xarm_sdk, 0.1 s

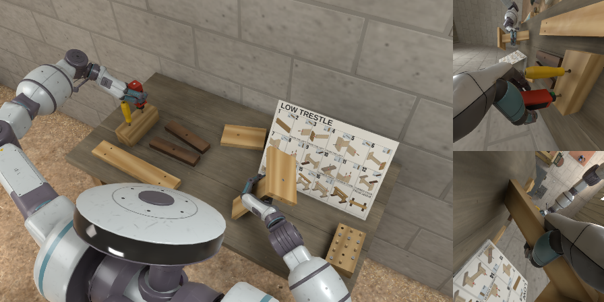R 635 45 128, 95 30 -3, -30 96 1, 0, tips 23 55 148, 29 69 152, 8 45 145. L 732 661 184, 72 -17 -67, 25 97 2, 57, tips 21 -19 153, 30 -97 155, 6 -96 154. Base. Camera -73 -300 1222, 53 36 -77, 51 -86 -4
right.set_servo_cartesian([634.5, 44.6, 128.3, 154.9, 88.1, 172.1])
right.set_gripper_position(0)
right.move_thumb(22.9, 55.4, 147.7)
right.move_index(28.8, 69.0, 152.2)
right.move_middle(7.7, 44.6, 144.5)
left.set_servo_cartesian([732.3, 661.3, 183.6, 178.0, 47.5, 164.0])
left.set_gripper_position(405)
left.move_thumb(20.8, -19.4, 152.7)
left.move_index(29.8, -96.8, 154.5)
left.move_middle(5.5, -96.4, 153.9)
base.move(0.0, 0.0, 0.0)

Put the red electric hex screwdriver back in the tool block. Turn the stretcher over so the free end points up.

right.set_servo_cartesian([635.0, 43.7, 126.2, 245.3, 88.7, 262.9])
right.move_thumb(14.6, 83.1, 131.8)
right.move_index(28.8, 41.1, 138.4)
right.move_middle(8.4, 40.8, 141.3)
left.set_servo_cartesian([726.6, 662.8, 191.6, 178.0, 47.5, 164.0])
left.set_gripper_position(402)
left.move_thumb(20.9, -19.4, 152.7)
left.move_index(29.8, -96.8, 154.4)
left.move_middle(4.9, -96.5, 153.9)
